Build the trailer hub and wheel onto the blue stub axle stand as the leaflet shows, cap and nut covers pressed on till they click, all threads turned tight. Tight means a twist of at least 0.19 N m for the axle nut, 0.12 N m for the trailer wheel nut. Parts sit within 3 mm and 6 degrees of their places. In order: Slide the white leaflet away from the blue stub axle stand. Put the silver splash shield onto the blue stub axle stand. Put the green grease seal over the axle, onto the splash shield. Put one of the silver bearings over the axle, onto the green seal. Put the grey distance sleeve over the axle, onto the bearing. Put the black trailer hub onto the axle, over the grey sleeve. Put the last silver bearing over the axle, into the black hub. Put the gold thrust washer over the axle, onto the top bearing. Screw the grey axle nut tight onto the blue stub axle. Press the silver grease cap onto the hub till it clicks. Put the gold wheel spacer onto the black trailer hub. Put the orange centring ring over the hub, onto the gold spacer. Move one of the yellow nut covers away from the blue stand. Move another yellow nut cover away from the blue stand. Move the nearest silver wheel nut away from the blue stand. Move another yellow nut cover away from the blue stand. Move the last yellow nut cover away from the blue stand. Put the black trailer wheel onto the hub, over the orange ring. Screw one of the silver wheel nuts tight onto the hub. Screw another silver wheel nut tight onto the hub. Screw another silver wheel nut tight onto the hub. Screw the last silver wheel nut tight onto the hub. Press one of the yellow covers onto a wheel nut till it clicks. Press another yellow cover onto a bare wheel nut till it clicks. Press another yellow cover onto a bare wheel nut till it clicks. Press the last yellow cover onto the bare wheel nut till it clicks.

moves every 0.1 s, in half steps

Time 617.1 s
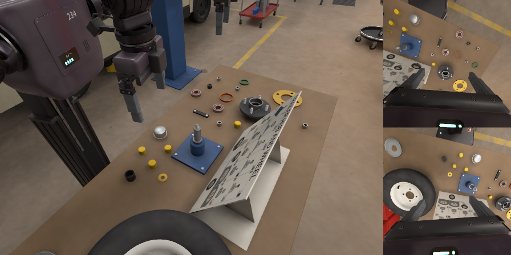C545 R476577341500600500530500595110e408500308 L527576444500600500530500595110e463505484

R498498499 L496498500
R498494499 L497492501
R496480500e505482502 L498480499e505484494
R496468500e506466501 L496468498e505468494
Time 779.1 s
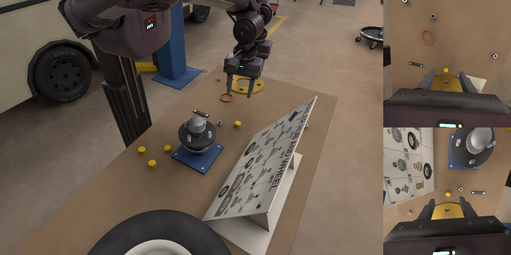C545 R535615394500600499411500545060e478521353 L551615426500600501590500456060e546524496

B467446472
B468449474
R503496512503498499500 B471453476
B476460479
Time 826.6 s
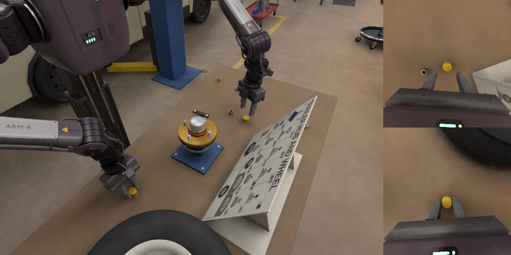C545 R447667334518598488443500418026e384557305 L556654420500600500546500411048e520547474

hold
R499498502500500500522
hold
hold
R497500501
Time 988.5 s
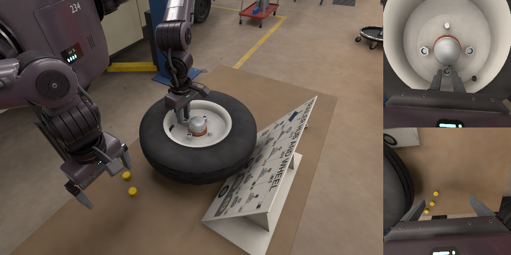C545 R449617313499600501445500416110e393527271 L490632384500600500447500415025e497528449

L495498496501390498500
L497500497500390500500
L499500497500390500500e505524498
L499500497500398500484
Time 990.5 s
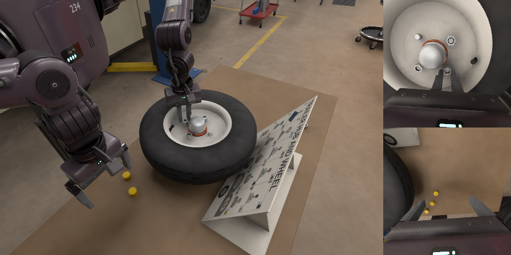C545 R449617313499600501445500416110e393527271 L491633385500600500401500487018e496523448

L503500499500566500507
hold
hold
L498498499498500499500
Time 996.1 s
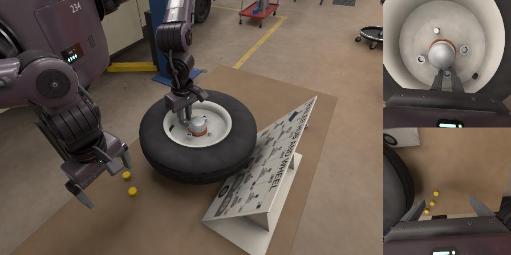C545 R449617313499600501445500416110e392527271 L492633383500600501423501437020e497526447

L495498498497502501505
hold
hold
L497500501500502500500
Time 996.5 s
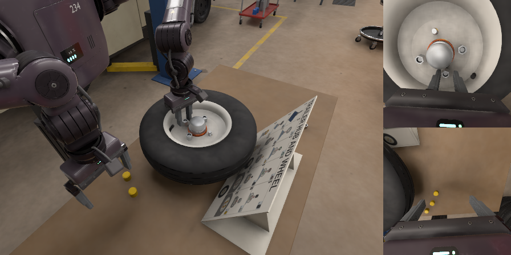C545 R449617312499600501445500416110e392527271 L491633383500600500422500437026e497526447

hold
hold
hold
hold
L497486501
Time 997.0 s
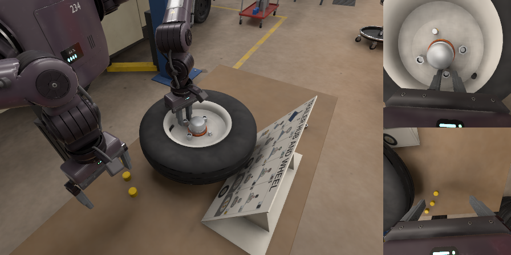C545 R449617313499600501445500416110e392527271 L491633383500600500422500438026e497526447

L496478500500502500500
L485482493500514500500
L476494485500528500500
L476498476500536500500
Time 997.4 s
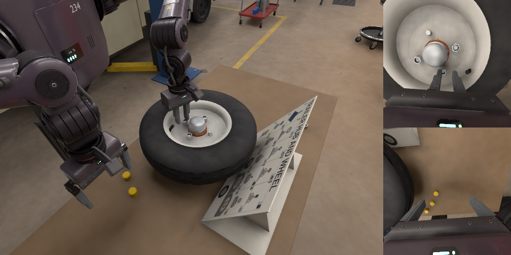C545 R449617313499600501445500416110e392527271 L489630381500600500416500446025e496524445

L480498471500538500500
L487498466500540500500e492490459
L496500461497540501500e490490458
L503500455497542501500
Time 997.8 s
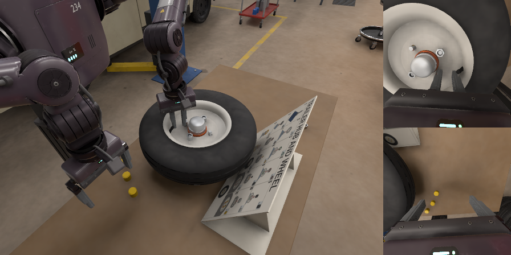C545 R449617313499600501445500416110e393527271 L487630375500600501404501474024e494522437

L510498454497542501500
L518498460497540501500
L525498469497538501500
L527498484497534501500
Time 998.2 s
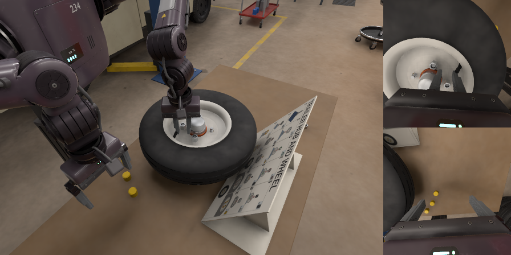C545 R449617313499600501445500416110e392527271 L491630368500600501400500501025e493521431

L527498494498528499500
L516498503498516499500
hold
L500498504500500500500
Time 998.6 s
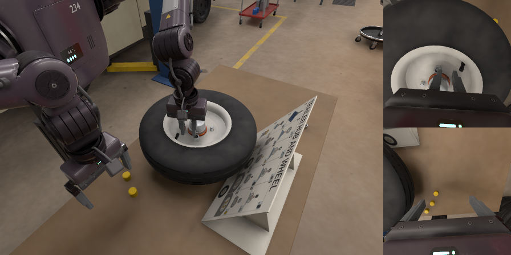C545 R449617312499600501445500416110e393527271 L495630366500600500402500518025e492520430

hold
hold
L507500499500482500500
L514500498500462500500
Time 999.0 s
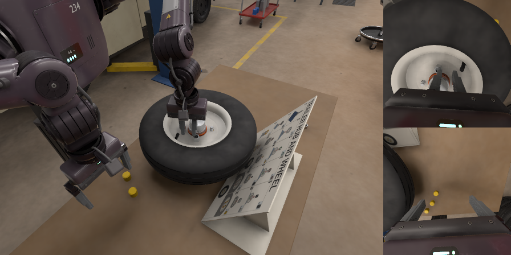C545 R449617312499600501445500416110e393527271 L496630366500600500401500513025e492521430

L519500497500452500500
L520498496498450499500
L517498497500454500500
L514498498500464500500
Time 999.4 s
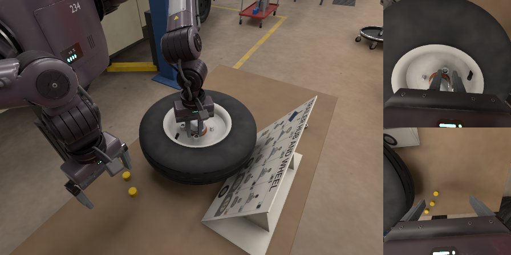C545 R449617313499600501445500416110e393527271 L500630364500600500402500481025e494524430

L506500501500480500500
hold
hold
L498502504
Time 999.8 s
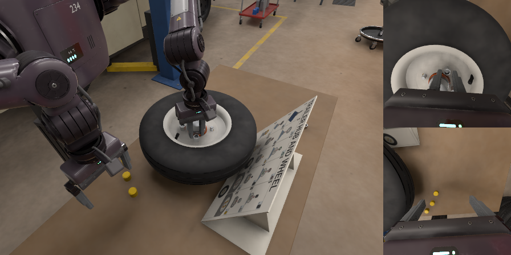C545 R449617313499600501445500416110e393527271 L501630364499600500405499468025e494525430

L498508504
L498512504
L497512501
L497508501
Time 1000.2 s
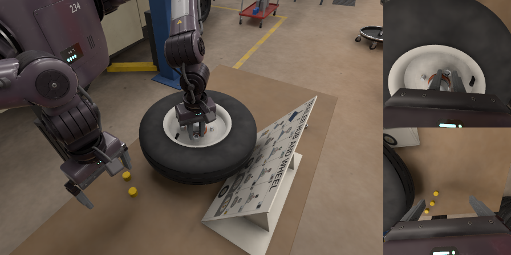C545 R449617313499600501445500416110e393527271 L501632364499600500405500468025e494527430

hold
hold
L498498504500500500484
hold
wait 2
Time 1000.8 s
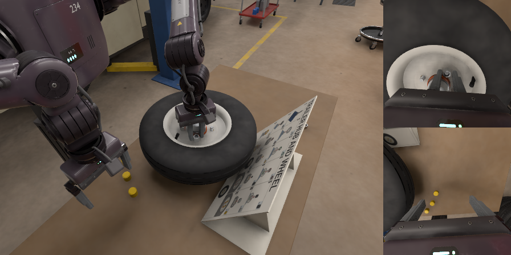C545 R449617313499600501445500416110e393527271 L501633364499600500405499468025e494527430

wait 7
L497500503
hold
hold
L497500503498504499500
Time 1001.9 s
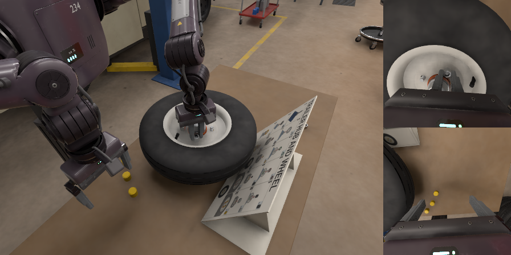C545 R449617313499600501445500416110e393527271 L501633364500600500405500469018e494527430

L494500504498506499500
L489498504500512500500
L487498505502520501500
L482498505502526501500
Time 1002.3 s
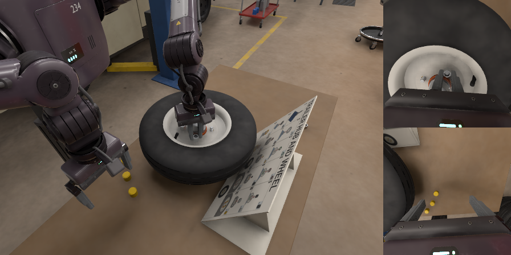C545 R449617312499600501445500416110e393527271 L500633364500600500403500478018e494526430

L480500506499530502500
L480500506499532502500
L480500506499532502500e494490493
L480500506500532500500e493486492
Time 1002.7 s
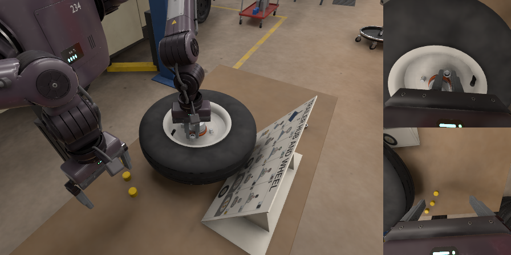C545 R449617313499600501445500416110e392527271 L498633365500600500400500499018e493524430

L481500507502530501500
L483500508501526503500
L486500507499522502500
L489500506499516502500
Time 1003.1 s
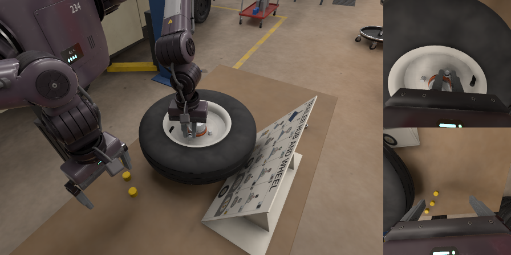C545 R449617312499600501445500416110e392527271 L496633366500600500401500516018e492522429

L491500505500516500500
L492500503500534500500
L495500502499552502500
L497500501499540502500
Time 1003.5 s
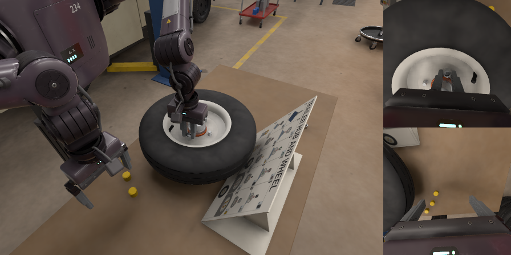C545 R449617313499600501445500416110e392527271 L495633366500600500408500540020e492520429

L499500502500516500500
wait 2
L499500502500502500510
L499500502500502500505
hold
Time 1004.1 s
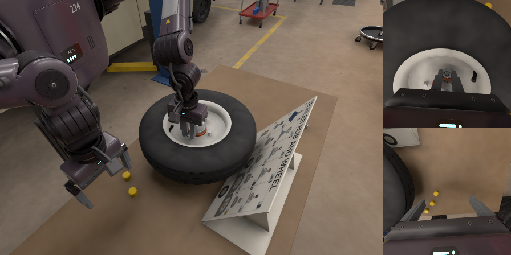C545 R449617313499600501445500416110e393527271 L495633366500600500409500542020e491520428

hold
hold
L498498504
hold
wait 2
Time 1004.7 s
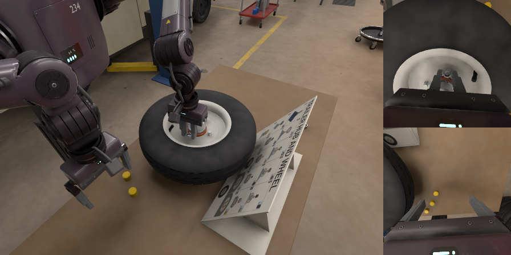C545 R449617313499600501445500416110e393527271 L495633366500600500410500543025e491520428

hold
hold
L499476502
L498454504
L502446510500494500500
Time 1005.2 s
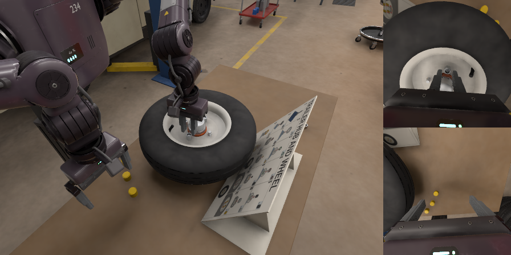C545 R449617312499600501445500416110e393527271 L495626366500600500410500543025e490517430

L508448521500484500500
L522454543500470500500
L538462567500458500500
L543474579500454500500
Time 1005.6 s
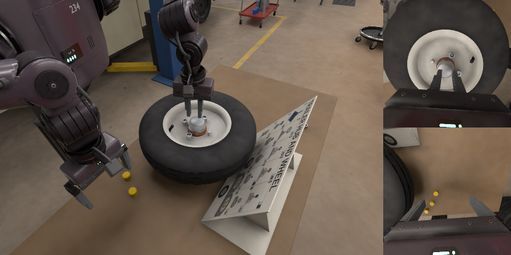C545 R449617312499600501445500416110e393527271 L502617376500600500402500519025e491512441

L540484577500456500500
L529496557500468500500e501500542
L517504534500480500500
L508504517500490500500
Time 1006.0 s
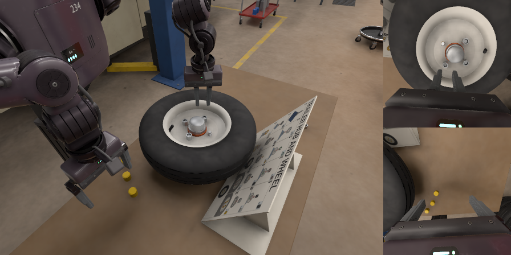C545 R449617313499600501445500416110e392527271 L508617387500600500400500497025e491512452

hold
hold
hold
hold
B500505494
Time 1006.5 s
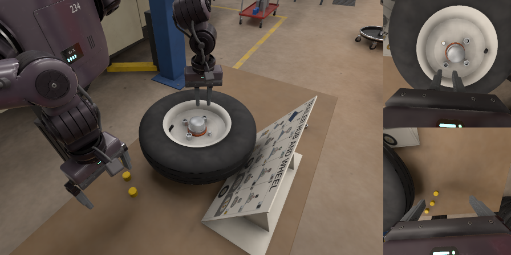C545 R449617313499600501445500416110e392527271 L508617387500600500400500497025e491512453

B500514484
B500524472
B500532462
L500500509500498500500 B501541452
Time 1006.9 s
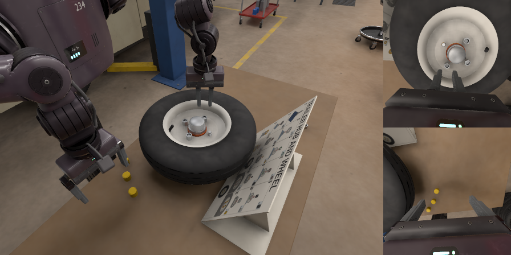C545 R445617317499600501439500421110e386527280 L509617387500600500400500505025e498512454

B502548443
B502554435
B503559430
B503562426
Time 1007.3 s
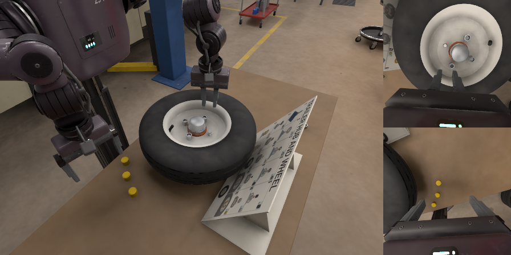C545 R437617329499600501425500434110e372527304 L513617386500600500403500523025e515513453

B504564424
B504565423
B503564424
B503561427
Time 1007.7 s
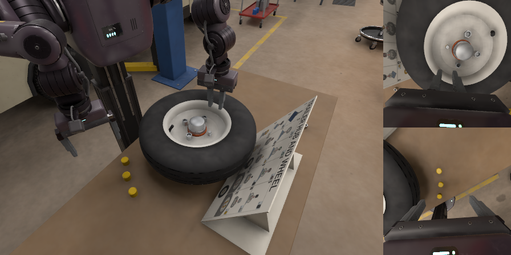C545 R431617346500600501412500453110e361527337 L518617383500600500411500545025e535513448

B503557432
B502552438
B501545446
B501537455
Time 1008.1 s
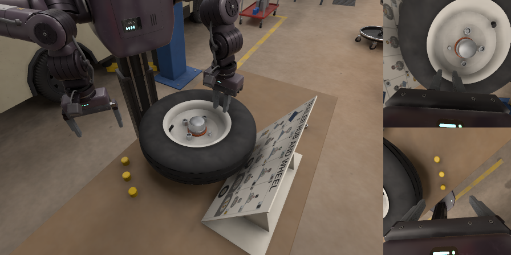C545 R429617361500600501404500471110e358527365 L522617380500600500421500561025e551513441

B501529465
B500520476
B500511487
hold
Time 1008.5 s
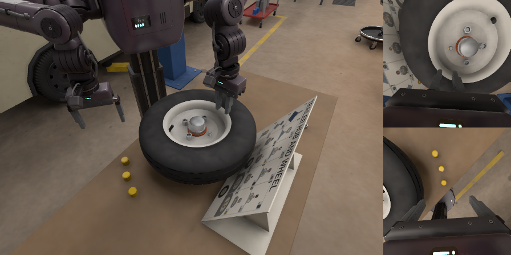C545 R429617367500600501402500479110e359527376 L523617379500600500426500567025e557512437

hold
L497498501
hold
hold
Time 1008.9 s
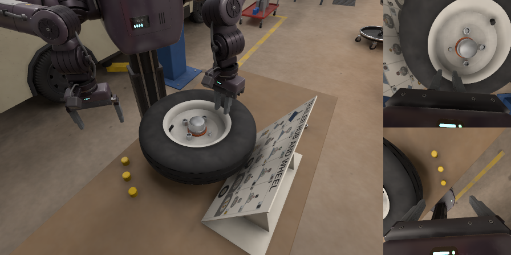C545 R428617367500600502402500479110e359527376 L522617378500600500426500567025e557512437

hold
L524488511500488500504
L547478517500476500508
L580480527500464500500e548514550
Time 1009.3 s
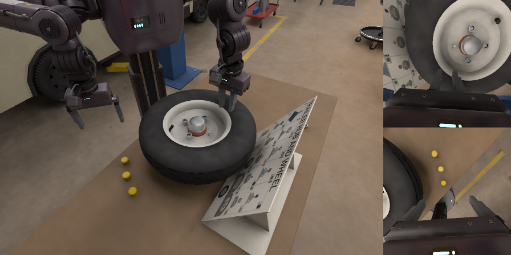C545 R428617367500600502402500479110e359527376 L528615380500600500420500560025e559512440

L607488535500454500511e558528561
L619500538500448500500e552526565
L621508539500448500500e540522562
L617512537498448499500e533522554
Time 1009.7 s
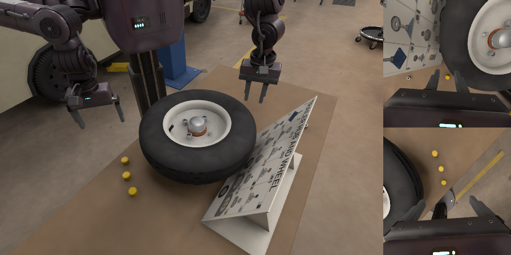C545 R429617367500600502402500479110e359527376 L552614388499600500404499527036e571517455

L614516538499448497504e531530549
L614522538501450498500e528536541
L613530536500450500500
L612536535500448500500e520544529
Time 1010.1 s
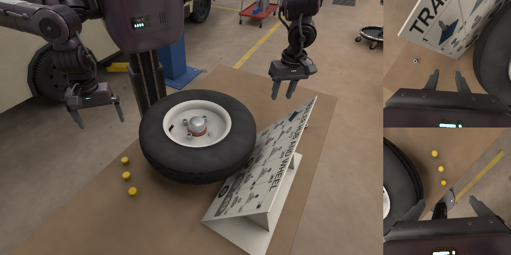C545 R429617367500600502402500479110e359527376 L578619395500600500401500488040e577524466

L609542536500448500500
L605552534501450498500e513548510
L600560532499450497500e511550500
L590572530499448497500e508556488
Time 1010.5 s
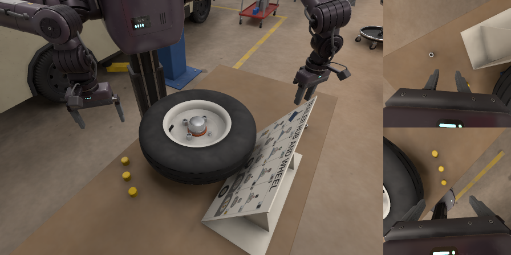C545 R429617367500600501402500479110e359527377 L599629402500600500411500455040e580535470

L579582525498448499500e504560477
L559592520500452500500
L538592513499458497500
L517574506499468497500
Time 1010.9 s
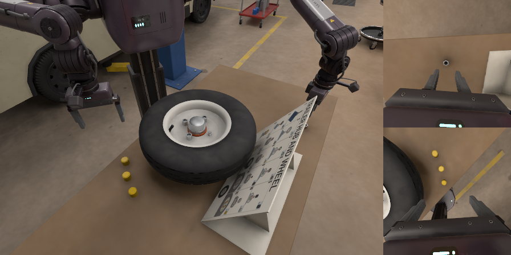C545 R429617367500600502402500479110e359527376 L616651407500600500437500423040e581547465

L504548502498478499500
L498522499498490499500
hold
hold
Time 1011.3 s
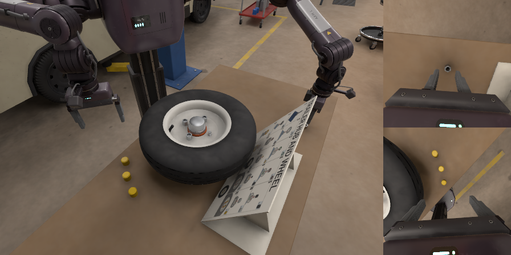C545 R429617367500600501402500479110e359527376 L617657408500600500445500417040e580551463

hold
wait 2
L496498498
L495498498
hold
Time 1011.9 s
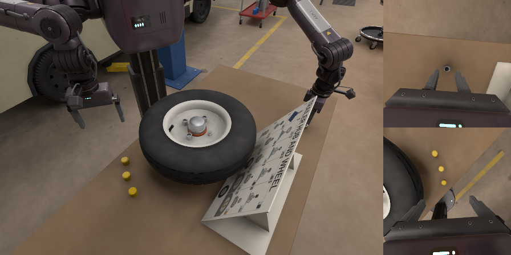C545 R429617367500600501402500479110e359527376 L616657407500600499444500417040e580551463

hold
hold
L498516504500492500500
L498536504500484500500
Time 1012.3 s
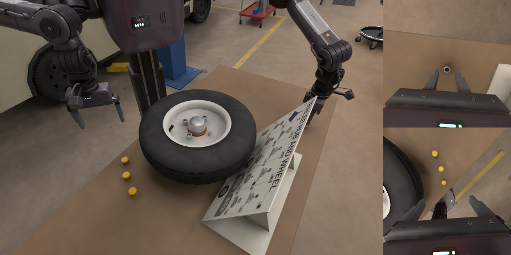C545 R429617367500600501402500479110e359527376 L616660407500600500448500415040e580552462

L497540501500488500500
L497530501
L497514503
L497502503
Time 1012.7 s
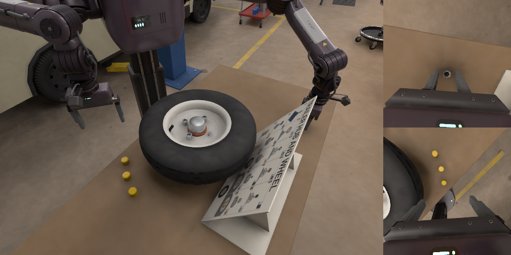C545 R429617367500600502402500479110e359527376 L616666407500600500451500413040e579556460

hold
L499498502500498500469
hold
hold
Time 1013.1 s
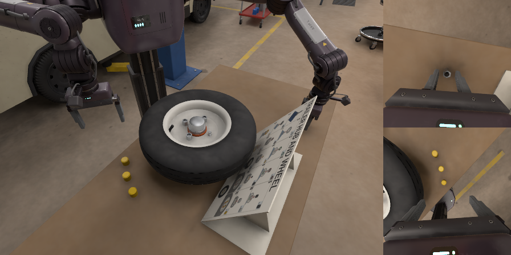C545 R429617367500600501402500479110e359527376 L616666407500600500452500412039e579556460

hold
hold
hold
hold
hold
